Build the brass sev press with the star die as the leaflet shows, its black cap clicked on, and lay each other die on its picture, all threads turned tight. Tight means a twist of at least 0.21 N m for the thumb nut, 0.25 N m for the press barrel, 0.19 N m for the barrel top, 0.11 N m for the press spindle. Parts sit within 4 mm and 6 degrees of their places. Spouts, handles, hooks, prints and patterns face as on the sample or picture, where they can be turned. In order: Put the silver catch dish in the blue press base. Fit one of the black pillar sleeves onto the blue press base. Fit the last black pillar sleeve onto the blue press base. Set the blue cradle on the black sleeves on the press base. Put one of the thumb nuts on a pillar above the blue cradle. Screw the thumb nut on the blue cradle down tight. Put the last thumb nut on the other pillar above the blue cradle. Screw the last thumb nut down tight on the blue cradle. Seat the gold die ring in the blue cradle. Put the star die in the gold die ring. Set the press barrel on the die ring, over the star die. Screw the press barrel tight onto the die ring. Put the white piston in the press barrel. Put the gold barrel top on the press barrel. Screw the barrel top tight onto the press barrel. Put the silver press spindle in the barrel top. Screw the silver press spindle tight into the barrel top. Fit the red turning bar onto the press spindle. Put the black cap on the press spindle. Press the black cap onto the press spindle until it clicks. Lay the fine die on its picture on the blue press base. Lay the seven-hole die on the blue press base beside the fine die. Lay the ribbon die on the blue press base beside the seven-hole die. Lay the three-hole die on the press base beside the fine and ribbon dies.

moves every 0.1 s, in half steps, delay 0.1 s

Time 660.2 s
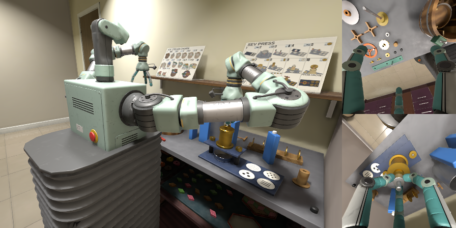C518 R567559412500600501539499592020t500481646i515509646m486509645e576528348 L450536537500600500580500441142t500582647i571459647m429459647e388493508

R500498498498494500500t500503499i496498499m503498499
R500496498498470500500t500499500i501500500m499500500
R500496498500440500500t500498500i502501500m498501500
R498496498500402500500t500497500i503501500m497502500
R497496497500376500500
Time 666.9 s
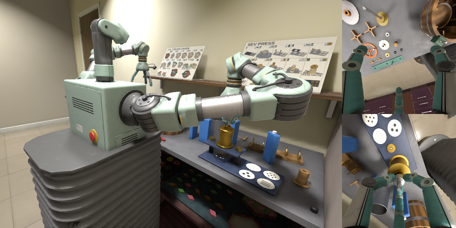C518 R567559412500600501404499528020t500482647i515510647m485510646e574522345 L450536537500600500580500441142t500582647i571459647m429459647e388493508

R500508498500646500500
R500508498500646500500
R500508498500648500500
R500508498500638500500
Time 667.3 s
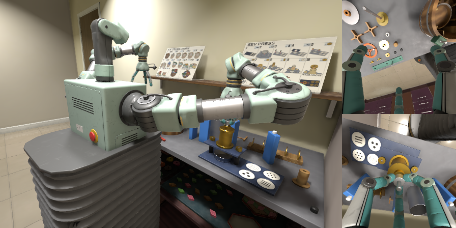C518 R567560412500600500459500591020t500482647i515510647m485509646e575525347 L450536537500600500580500441142t500582647i571459647m429459647e388493508

R500508498500618500500m514491493
R500508500500586500500
R500506500500548500500
hold
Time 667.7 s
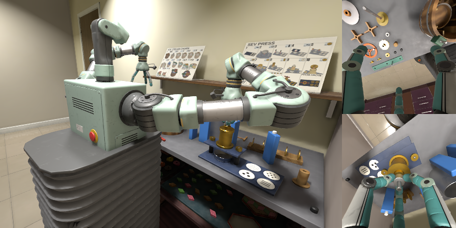C518 R567560412500600500530499595020t500482647i515510647m485509646e575527347 L450536537500600500580500441142t500582647i571459647m429459647e388493508

hold
hold
R500502498t500509496i487492494m511494495
R500500498500496500500t500503498i496497498m504498498
R500498498500472500500t500499500i501500500m499500500
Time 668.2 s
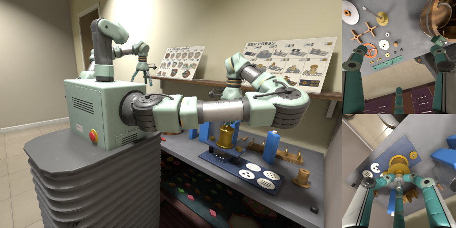C518 R567560412500600500538499593020t500482647i515510647m485509646e575527348 L450536537500600500580500441142t500582647i571459647m429459647e388493508

R500496498500440500500t500498500i502501500m498501500
R500496498500402500500t500497500i503502500m497502500
R500496498500376500500t500496500i503502500m497503500e495478497
R498496498500360500500i504501500m497502500
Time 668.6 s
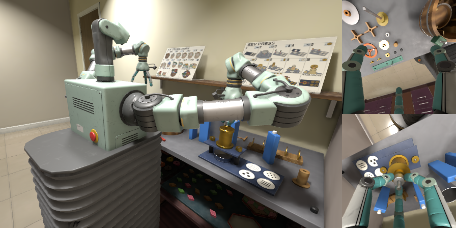C518 R567559412500600500500500600026t500478647i518512647m482510646e575526347 L450536537500600500580500441142t500582647i571459647m429459647e387493508

R498496498500354500500
R498498498500354500500m498501500
R498498498500354500500
R498498498500354500500i500499500m499500500
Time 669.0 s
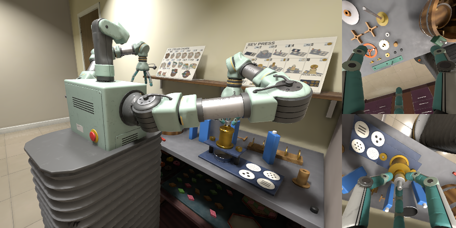C518 R567559412500600500425500566032t500476647i521513647m480512647e574523346 L450536537500600500580500441142t500582647i571459647m429459647e387493508

R498496500500354500500
R498496500500354500500
R498498498500354500500
R498498498500354500500
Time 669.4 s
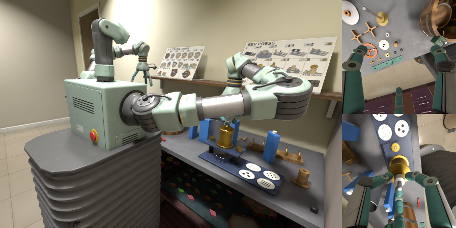C518 R567559412499600500401499485032t500476647i521512647m479512647e574521346 L450536537500600500580500441142t500582647i571459647m429459647e387493508

R498498498500354500500
R498496498502354500500
R498496498502352500500e495484497
R498498498500352500500
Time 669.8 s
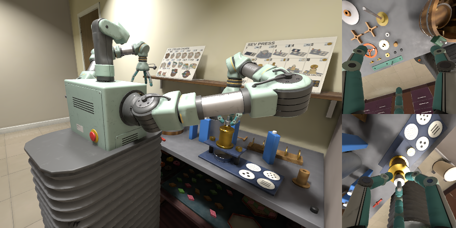C518 R567559412500600500448499414032t500476647i521512647m479512647e573519345 L450536537500600500580500441142t500582647i571459647m429459647e387493508

R498498498500354500500
R498498498500354500500
R498496498500354500500
R500496498500354500500
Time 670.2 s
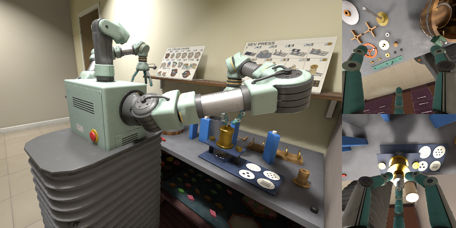C518 R567559412500600499533499406032t500476647i521512647m479512647e572516344 L450536537500600500580500441142t500582647i571459647m429459647e387493508

R498498498500354500500
R498498500500354500500e496484499
R498498498500354500500
R498496500500354500500
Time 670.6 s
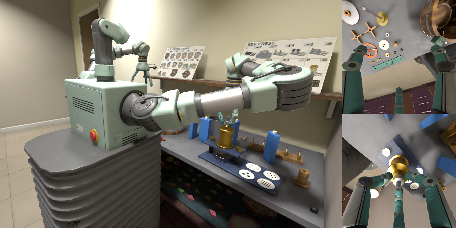C518 R567560412500600499589499454032t500476647i521512647m479512647e572515344 L450536537500600500580500441142t500582647i571459647m429459647e387493508

R498496498500356500500
R500498498500372500500
R500498498500396500500
R498498498500436502500
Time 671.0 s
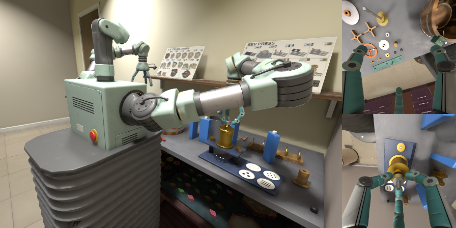C518 R567559412501600500590499544032t500476647i521512647m479512647e571513343 L450536537500600500580500441142t500582647i571459647m429459647e387493508

hold
R498496498500492500500
hold
hold
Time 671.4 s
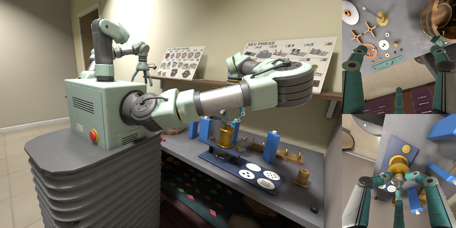C518 R567559412500600500579500561032t500476647i521512647m479512647e571512343 L450536537500600500580500441142t500582647i571459647m429459647e387493508

Rt500505500i496498500m504498500
Rt500506500i495497500
Rt500506500i495497500m504498500
Rt500501500i495497500m504497500
